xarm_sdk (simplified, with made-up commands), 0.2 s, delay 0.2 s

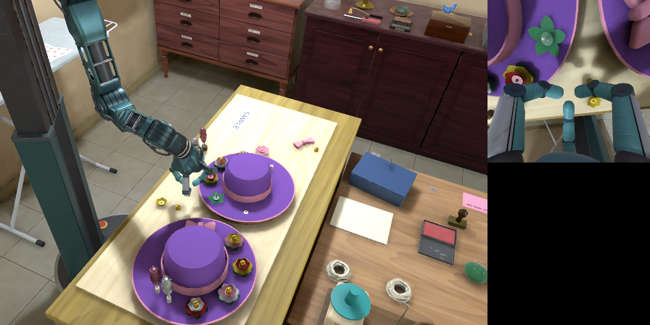R 350 -264 70, 1 0 -100, -94 -33 -1, 20, tips 0 -18 136, 16 9 137, -16 9 136. Base. Camera 351 -1162 1001, 13 72 -68, 99 -13 5
arm.set_servo_cartesian([350.2, -263.5, 69.7, -179.7, 0.0, -70.5])
arm.set_gripper_position(115)
arm.move_thumb(0.0, -18.0, 136.2)
arm.move_index(16.3, 9.4, 137.0)
arm.move_middle(-15.6, 9.0, 136.2)
base.move(0.0, 0.0, 0.0)

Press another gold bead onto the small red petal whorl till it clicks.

arm.set_servo_cartesian([320.3, -287.7, 59.3, -180.0, 0.0, -86.9])
arm.set_gripper_position(116)
arm.move_thumb(0.0, -18.1, 136.2)
arm.move_index(15.7, 9.1, 137.0)
arm.move_middle(-15.6, 9.3, 136.1)
